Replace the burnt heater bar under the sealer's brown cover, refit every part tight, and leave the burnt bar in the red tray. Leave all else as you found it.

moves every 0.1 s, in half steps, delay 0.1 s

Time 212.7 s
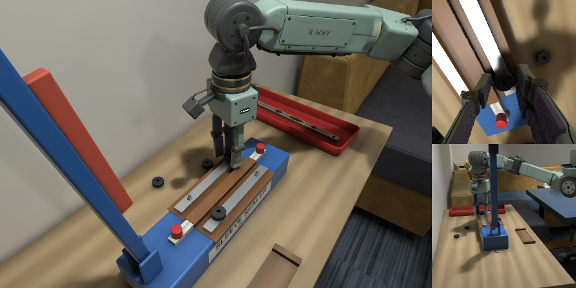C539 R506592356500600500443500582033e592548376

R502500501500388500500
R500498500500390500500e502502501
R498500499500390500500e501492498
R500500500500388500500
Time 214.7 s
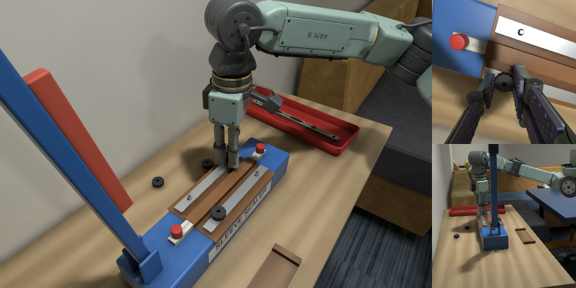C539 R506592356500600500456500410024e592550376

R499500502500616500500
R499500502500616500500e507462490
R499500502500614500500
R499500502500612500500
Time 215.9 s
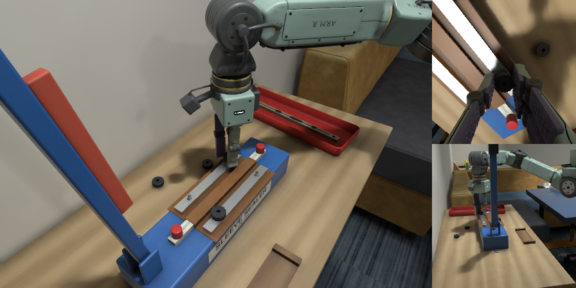C539 R505592356500600500482500598024e594538373

R502500501498614499500e498508504
R502500501498612499500e502502501
R502500501498614499500e499506502
R502500501498614499500e499506502
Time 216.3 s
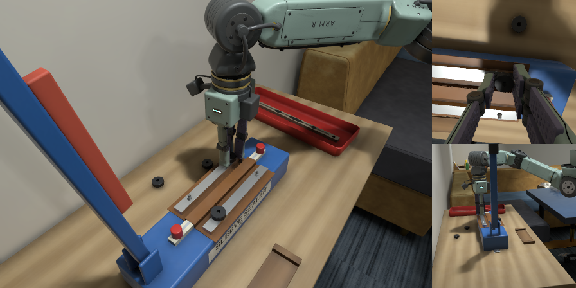C539 R505592356500600500561500579024e594538373

R502500501498612499500e500500500
R502500501500614500500e502502501
R503500499500614500500
R503500499500614500500e500498500
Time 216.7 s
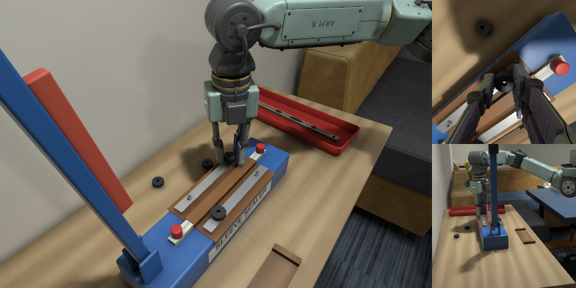C539 R505592356500600500600500508024e594539373

R503500499498612499500e499504502
R500500500498612499500
R500500500498604499510
R500500500500566500509e501486494
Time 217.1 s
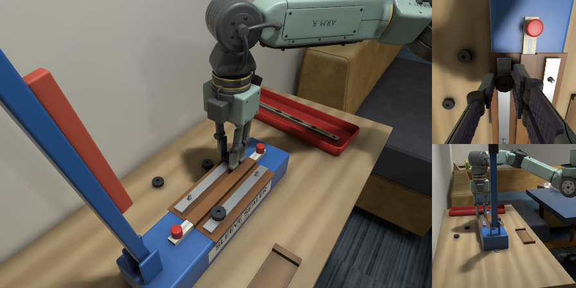C539 R506592356500600500572500430024e595537372

hold
hold
hold
hold
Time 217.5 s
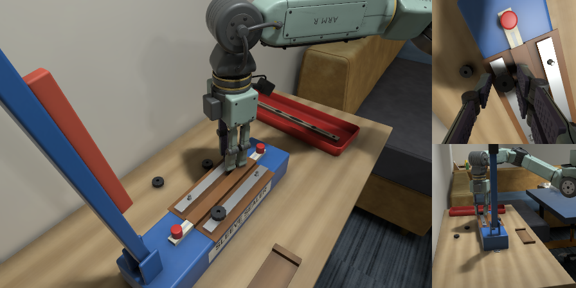C539 R506592356500600500549500413033e595535371

R500500500500454500500
R500500500500408500500
R500502500500390500500
R500502500500388500500
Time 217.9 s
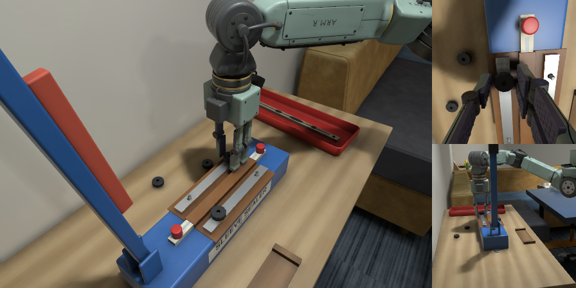C539 R506592356500600500581500441033e595538373

R500500500500388500500
R500500500500388500500
R500500500500386500500e491534509
R500500500502388501500
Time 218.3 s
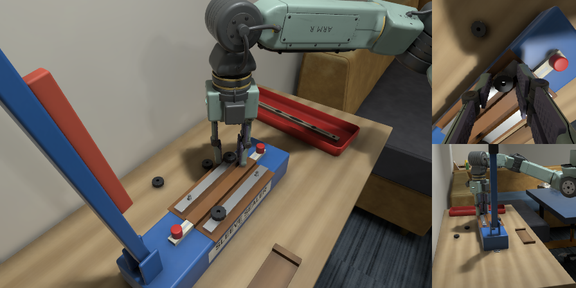C539 R506592356500600499598500521033e593544375

R500500500502390501500
R500500500500388500500e500498500
R500500500500386500500
R500500500500388500500e502504501
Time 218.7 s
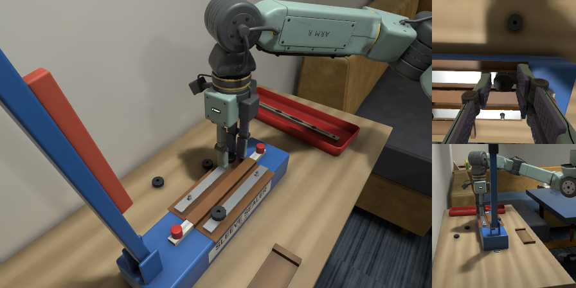C539 R506592357500600500551500586033e592548376

R501502498500386500500e501494498
R500500500500388500500
R500498500500388500500e497504501
R500500500500388500500e503494499
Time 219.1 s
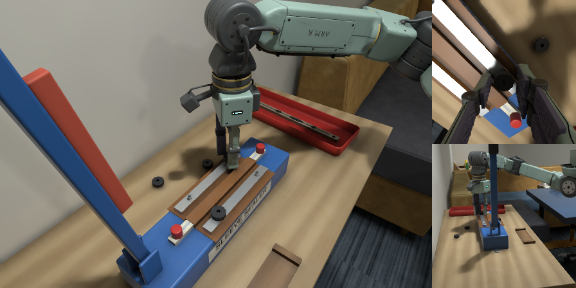C539 R506592356500600500470500596033e592548376

R500500500500388500500
R500500500500388500500e497506501
R500502500499390502500e503490497
R500500500499390502500
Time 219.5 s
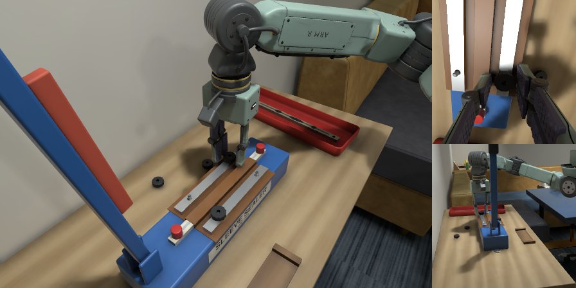C539 R506593356500600500410500544033e592549376

R500498500500386500500e499506502
R500500500500386500500e498498499
R500500500500386500500
R500500500502386501500e497506501
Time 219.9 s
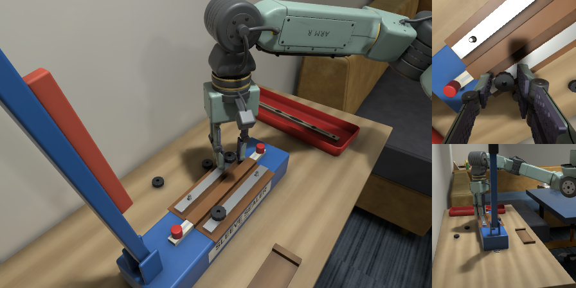C539 R506592356500600500407500463033e592548376

R500500500500386500500e501492498
R500500500500388500500
R500500500500390500500
R500502500500392500483
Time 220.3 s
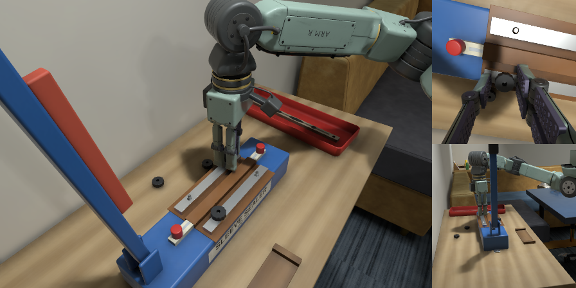C539 R506592356500600500465500406033e592549376

R500500500500430500500
R500500500500468500500
R500500500
hold
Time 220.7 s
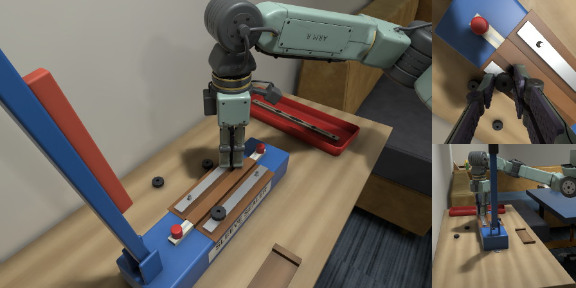C539 R506592356500600500508500400025e591552377

hold
hold
hold
R500500500500546500500e508482497
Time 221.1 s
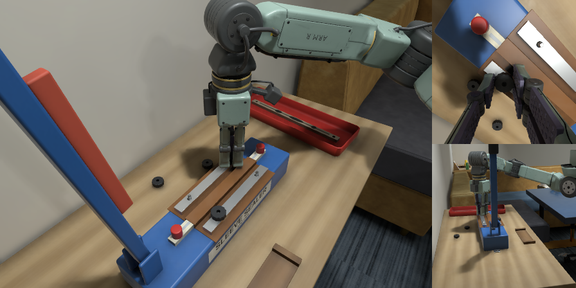C539 R506592356500600500508500400024e591552377

R500500500500594500500
R500500500500614500500
R499500502500614500500
R499500502500612500500
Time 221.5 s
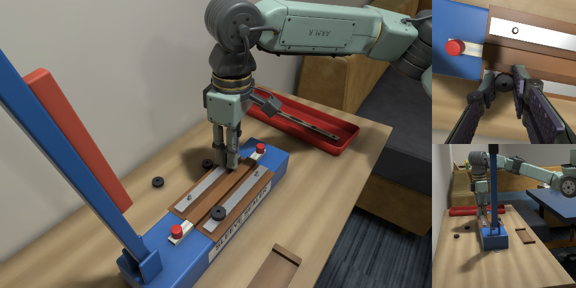C539 R506592356500600500446500416024e592548376

R499500502500614500500
R499500502500612500500
R499500502500614500500
R499500502500614500500
